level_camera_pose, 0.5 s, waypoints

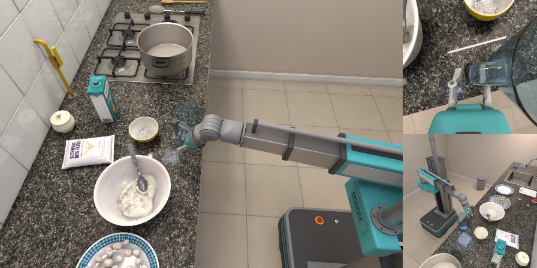R -66 861 558, -54 82 19, 28 -4 96, 27. Camera 940, 1 82 58, 100 -1 0
R483715390446582519528496596027

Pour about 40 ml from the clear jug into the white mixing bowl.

R482715390446582519528496596000
